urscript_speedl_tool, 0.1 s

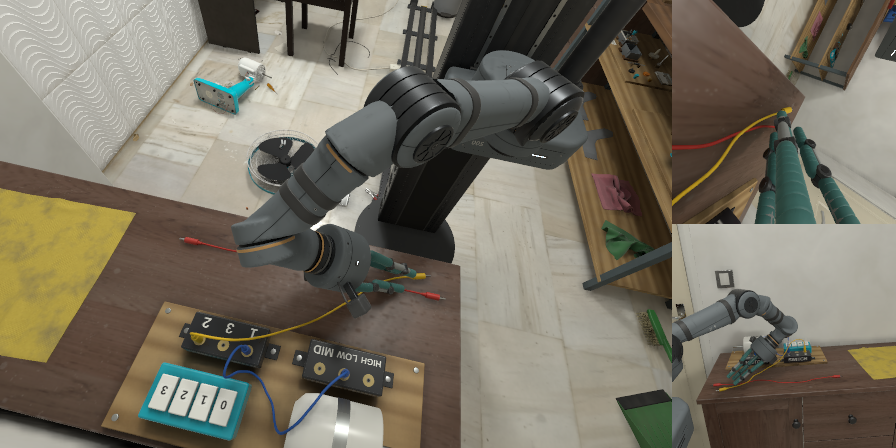R 173 554 222, 79 60 8, 21 -40 89, 28. Camera 594, 8 85 51, 100 -9 0

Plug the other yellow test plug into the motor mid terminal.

speedl(in_tool([0.008, 0.002, 0.008, 0.00, 0.00, 0.00]), a=5)
rq_move(198)
